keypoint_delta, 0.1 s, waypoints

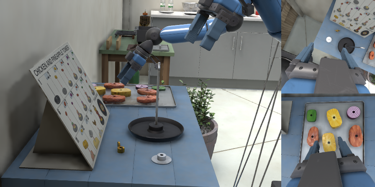R -63 396 1483, -57 81 -13, -22 -1 98, 64. L 149 135 902, -45 88 -11, -24 0 97, 94. Base. Camera 474, 1 30 96, 100 -3 0

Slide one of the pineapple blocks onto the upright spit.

R500540500500500500500500500 L500499499 B501500500
